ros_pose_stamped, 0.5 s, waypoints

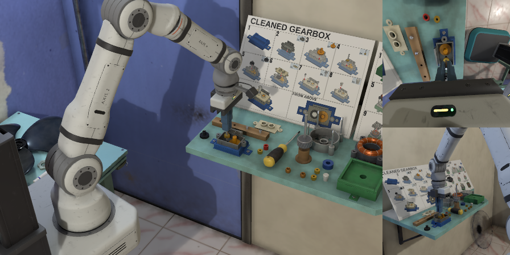R 547 -85 77, -1 1 -100, -98 -19 1, 5. Camera -559 -1036 1108, 58 58 -58, 68 -73 -5
pose: {position: {x: 0.5471, y: -0.0848, z: 0.0765}, orientation: {x: -0.771, y: 0.637, z: 0.005, w: 0.000}}
gripper: {position: 0.0046}

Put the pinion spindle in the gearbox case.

pose: {position: {x: 0.5473, y: -0.0848, z: 0.0636}, orientation: {x: -0.771, y: 0.637, z: 0.005, w: 0.000}}
gripper: {position: 0.0001}
